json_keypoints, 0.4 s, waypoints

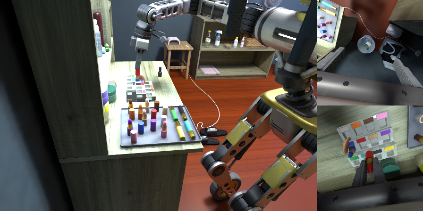R 474 -366 138, 17 -4 -98, 25 97 0, 15. L 460 241 407, 0 0 -100, 0 100 0, 110. Base. Camera 680 458 469, -30 -79 -53, -94 33 5
{"right": {"points": [453.2, -360.7, 255.6, 469.5, -382.3, 137.5, 478.2, -348.8, 137.6]}, "left": {"points": [459.5, 240.8, 526.8, 459.6, 305.7, 406.7, 459.5, 175.7, 406.8]}, "base": [0.0, 0.0, 0.000]}

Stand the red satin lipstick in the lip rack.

{"right": {"points": [446.5, -378.6, 214.7, 464.8, -396.7, 96.6, 470.1, -367.6, 96.6]}, "left": {"points": [459.6, 240.8, 526.6, 459.7, 305.8, 406.6, 459.7, 175.8, 406.6]}, "base": [-0.1, 0.0, 0.000]}
